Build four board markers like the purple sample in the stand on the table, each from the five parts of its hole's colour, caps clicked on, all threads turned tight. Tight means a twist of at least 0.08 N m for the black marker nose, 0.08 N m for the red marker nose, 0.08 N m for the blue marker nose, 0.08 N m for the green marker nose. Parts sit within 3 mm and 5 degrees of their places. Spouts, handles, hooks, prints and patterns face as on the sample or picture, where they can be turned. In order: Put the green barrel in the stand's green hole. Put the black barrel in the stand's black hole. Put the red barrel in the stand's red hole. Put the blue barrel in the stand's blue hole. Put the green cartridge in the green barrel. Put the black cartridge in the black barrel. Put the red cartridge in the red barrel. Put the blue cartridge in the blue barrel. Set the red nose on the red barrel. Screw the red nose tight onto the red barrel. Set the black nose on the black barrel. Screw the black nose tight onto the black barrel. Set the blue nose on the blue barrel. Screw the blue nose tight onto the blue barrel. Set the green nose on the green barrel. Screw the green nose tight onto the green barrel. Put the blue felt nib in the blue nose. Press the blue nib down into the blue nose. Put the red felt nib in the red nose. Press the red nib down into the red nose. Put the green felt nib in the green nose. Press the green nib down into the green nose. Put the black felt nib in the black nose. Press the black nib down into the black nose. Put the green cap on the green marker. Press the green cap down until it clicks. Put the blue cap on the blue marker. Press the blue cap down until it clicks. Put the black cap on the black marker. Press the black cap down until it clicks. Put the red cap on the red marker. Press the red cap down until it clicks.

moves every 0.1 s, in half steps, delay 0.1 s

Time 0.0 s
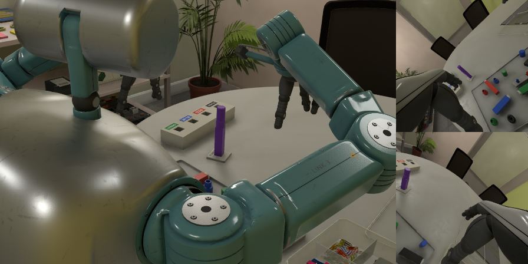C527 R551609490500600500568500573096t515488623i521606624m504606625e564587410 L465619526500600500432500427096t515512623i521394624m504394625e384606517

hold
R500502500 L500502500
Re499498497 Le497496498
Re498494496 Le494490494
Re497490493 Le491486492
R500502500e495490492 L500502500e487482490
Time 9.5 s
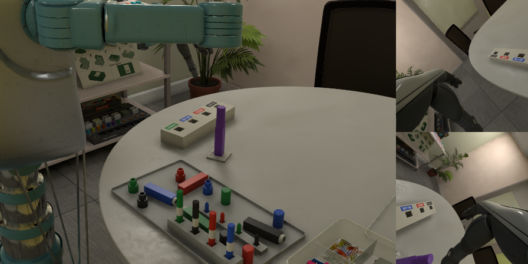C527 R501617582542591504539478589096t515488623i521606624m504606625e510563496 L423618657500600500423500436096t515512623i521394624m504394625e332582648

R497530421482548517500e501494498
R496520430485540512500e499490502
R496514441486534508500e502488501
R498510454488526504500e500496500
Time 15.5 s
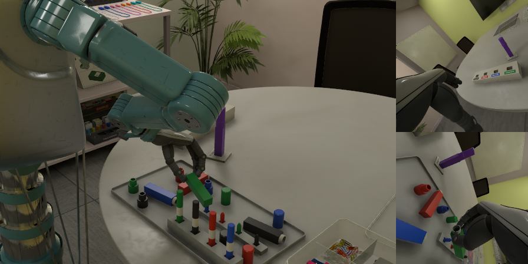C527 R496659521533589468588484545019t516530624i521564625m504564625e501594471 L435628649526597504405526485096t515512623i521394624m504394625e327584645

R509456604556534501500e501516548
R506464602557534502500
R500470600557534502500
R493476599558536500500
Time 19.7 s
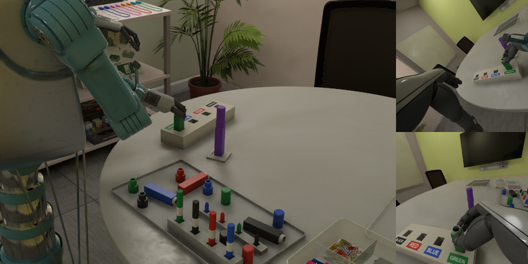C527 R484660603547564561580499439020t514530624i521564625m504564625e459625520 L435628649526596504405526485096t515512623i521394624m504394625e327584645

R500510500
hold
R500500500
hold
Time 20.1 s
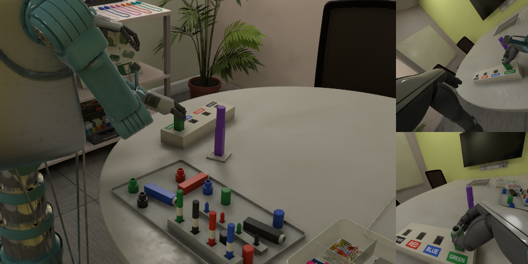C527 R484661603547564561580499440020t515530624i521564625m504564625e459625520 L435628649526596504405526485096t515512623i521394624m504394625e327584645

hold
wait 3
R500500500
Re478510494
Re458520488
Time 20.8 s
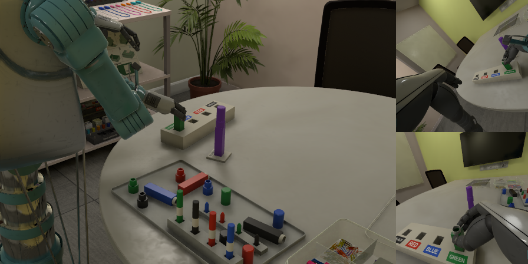C527 R485661603547564561580499440020t515530624i521564625m504564625e458626520 L435628649526597504405526485096t515512623i521394624m504394625e327584645

Re451522489
Re450518490
Re450514493
hold
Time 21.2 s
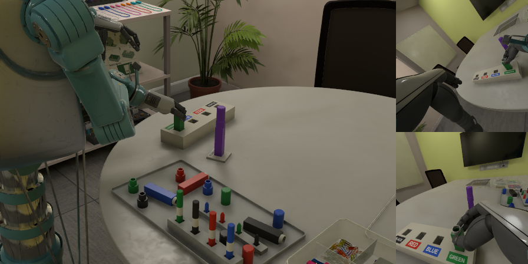C527 R485661603547565561580499440020t515530624i521564625m504564625e447630517 L435628649526597504405526485096t515512623i521394624m504394625e327584645

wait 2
R500502500t501507499i500495499m500497499
Rt500502500i500499500m500499500
Rt500499500i500501500m500501500e511498502
R501498498i500501500m500502500
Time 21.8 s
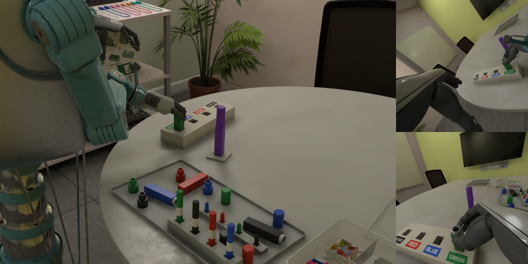C527 R484661603547564561580499440021t515529624i521564625m504565625e447630517 L435628649526596504405526485096t515512623i521394624m504394625e327584645

R499484495t500498500i500502500m500502500e522496499
R494470487498500499500t500498500i500503500m500503500e527498493
R501458468495496501500t500495500i500505500m500505500e524506472
R516454444487494506500t500495500i500505500m500505500e527512451
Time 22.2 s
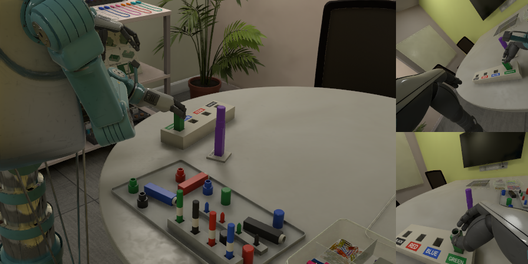C527 R484656600547565560580498440026t515526624i521567625m504568625e452630514 L435628649526597504405526485096t515512623i521394624m504394625e327584645

R537464417477488511500e544510428
R554480397470482515500i500502500e559504412
R563490389465478519500e568494401
R565494390463472522500e570482400
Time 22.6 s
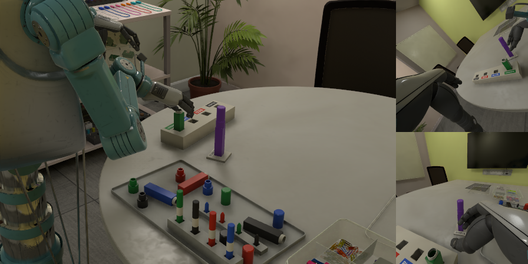C527 R492651581534578552586496449035t515522624i521572625m504572625e463631496 L435628649526596504405526485096t515512623i521394624m504394625e327584645

R567498391463466526500e571470396
R568500392466462529500e569456390
R569502390471456532500e566440384
R568506389476452535500e559424377
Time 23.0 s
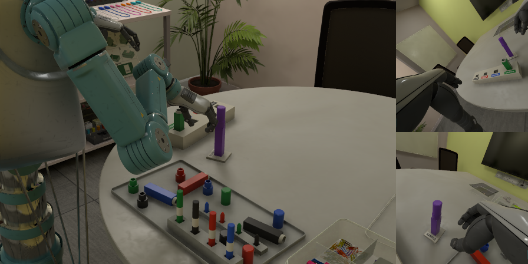C527 R505651557506594535596504474035t515522624i521572625m504572625e478622473 L435628649526596504405526485096t515512623i521394624m504394625e327584645

R565510390484446535500e545408373
R567512391491442530500e533394377
R566514388502440524500e519388388
R563514389509440520500
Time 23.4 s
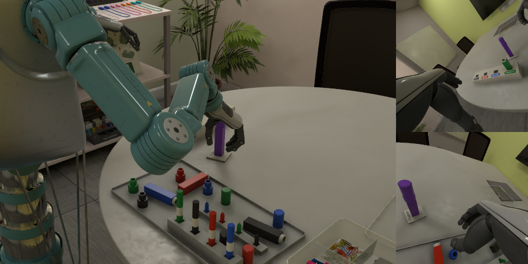C527 R518653533473594520596525512035t515522624i521572625m504572625e485601447 L435628649526596504405526485096t515512623i521394624m504394625e327584645

R559514396514444508500
R558514402517448499500
R554520404518452490500
R555524402518456483500
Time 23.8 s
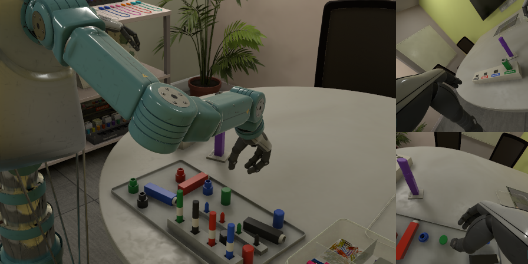C527 R530656510461591516582526551035t515522624i521572625m504572625e485584436 L435628649526596504405526485096t515512623i521394624m504394625e327584645

R553530401514460478500
R552536403511464474500
R543544414507470476500
R531548434504478482500
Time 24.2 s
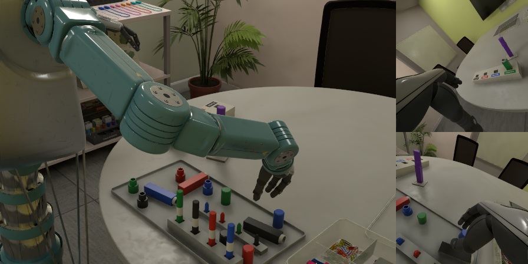C527 R542663489472595516567507574035t515522624i521572625m504572625e481591435 L435628649526596504405526485096t515512623i521394624m504394625e327584645

R520544460502486485500
R509538482501490491500
R503526495500494496500
hold
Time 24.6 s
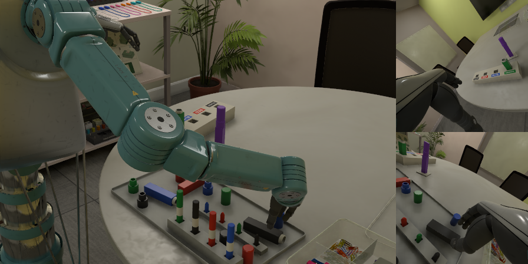C527 R546672482479596516560500580035t515522624i521572625m504572625e480599440 L435628649526597504405526485096t515512623i521394624m504394625e327584645

hold
R500500500
hold
hold
R500508500
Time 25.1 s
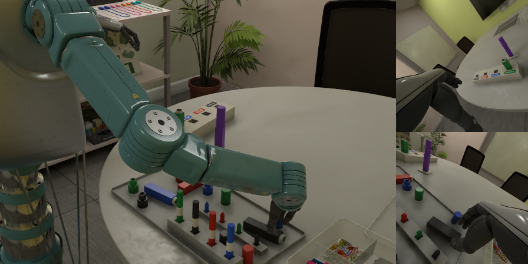C527 R546673482479597516560500580035t515522624i521572625m504572625e480599440 L435628649526597504405526485096t515512623i521394624m504394625e327584645

R501518498
R503526499
R500528500
R499526502
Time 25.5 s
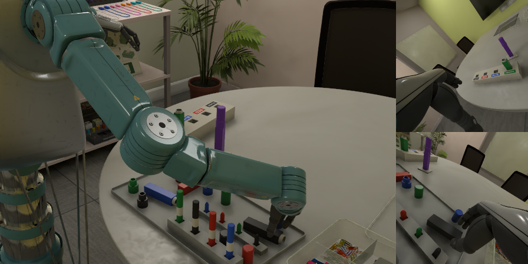C527 R546678482479597516560500580035t515522624i521572625m504572625e480602443 L435628649526597504405526485096t515512623i521394624m504394625e327584645

R500520500
R500512500
hold
hold
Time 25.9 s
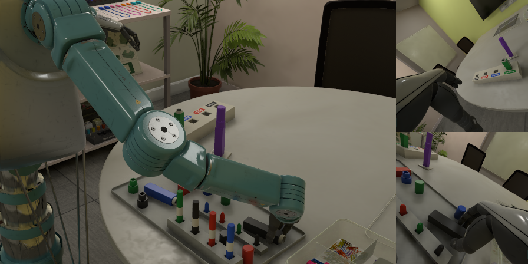C527 R546680482479597516560500580035t515522624i521572625m504572625e481604445 L435628649526597504405526485096t515512623i521394624m504394625e327584645

hold
Rt501505500i500496500m500495500
hold
Ri500496500m500495500
Rt500504500i500496500m500495500
Ri500496500m500495500
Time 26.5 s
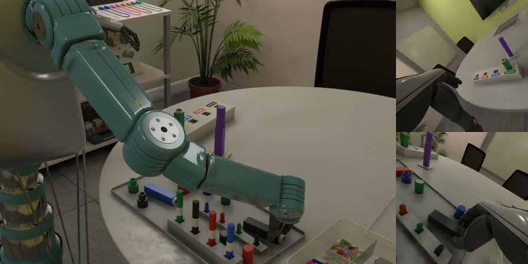C527 R546680482480597516560500580025t515527624i521568625m504567625e481604445 L435628649526597504405526485096t515512623i521394624m504394625e327584645

Rt500503500i500496500m500495500
Rt500499500i500495500m501500500
Rt500502500i500499500m500499500
Rt500507498i500498499m500498499
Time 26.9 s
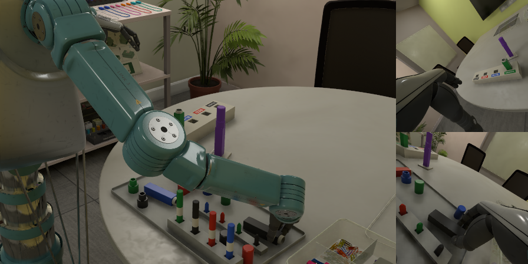C527 R546680482480597516560500580022t515527625i521564626m504564626e481604445 L435628649526597504405526485096t515512623i521394624m504394625e327584645

Rt501512497i500495498m500496498
R500490500t501512497i500494498 L507500493500504500500
R502472501i500493498m500495498 L517500480500512500500
R510448511497498498500 L535500463500522500500
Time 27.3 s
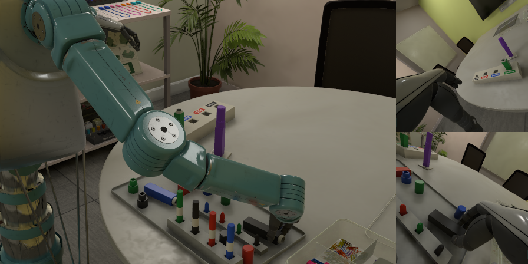C527 R546679482480597515560500580020t516529624i521564625m504563625e480603444 L436628648526597504404526487096t515512623i521394624m504394625e328585646

R522428525494496499500 L552500445500534500500
R537414546489490498500t500511497 L566500430500542500500
R547408569486486496500 L573500423500546500500
R546408586481482493500 L575500419500548500500
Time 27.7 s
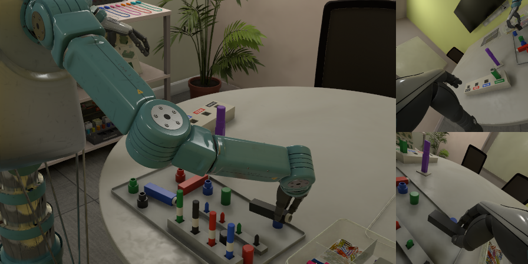C527 R552663489481598508556504583020t515529624i521564625m504563625e487595444 L447628635526597497404526512096t515512623i521394624m504394625e343592647

R539412597476480490500 L575500419500548500500
R525418604467476485500 L575500419500548500500
R504422605459472475500 L575500419500548500500
R480430598455472466500 L574498421500546500500
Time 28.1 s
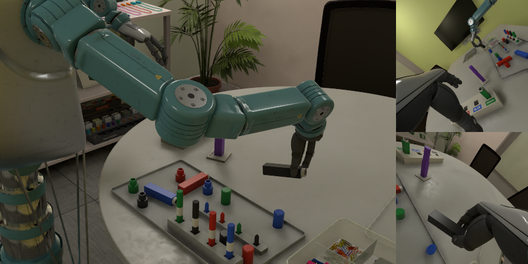C527 R559643511494598480540521589019t515529624i521564625m504563625e497591457 L465628615522597487416525549096t515512623i521394624m504394625e366598646

R459442583455474458500 L570498423501544498500
R443452571458480451500 L558500435501538498500
R430458560463484445500 L542500455500526500500
R423464554468490441500 L523500474500514500500
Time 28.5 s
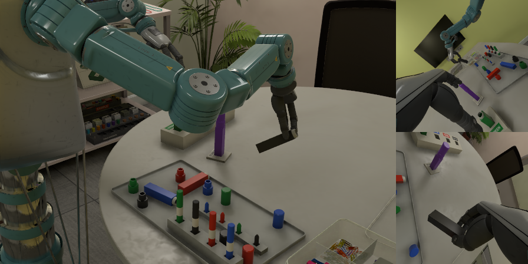C527 R551633525526585455536535586019t515529624i521564625m504563625e500590462 L477628602518597482432525568096t515512623i521394624m504394625e385598639

R417468548473494437500
R415470547480500434500 L501500498
R414470546488506432500 L501500503498500499500
R419472544497510435500
